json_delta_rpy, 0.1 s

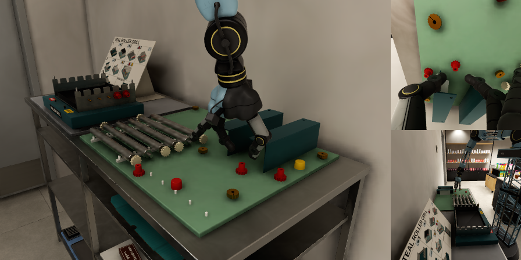R 409 -611 83, 28 -5 -96, 18 98 0, 41, tips 0 -34 176, 30 124 157, 0 31 178, -30 125 157. Base. Camera -227 -853 384, 81 47 -36, 50 -86 0

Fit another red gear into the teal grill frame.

{"arm": {"position": {"x": 0.8, "y": -0.2, "z": -9.4}, "rotation": {"roll": -0.1, "pitch": -0.5, "yaw": 0.0}, "grip": 0.15, "thumb": {"thumb_x": 0.0, "thumb_y": 3.8, "thumb_z": 0.0}, "middle": {"middle_x": 0.0, "middle_y": -2.9, "middle_z": 0.0}}}
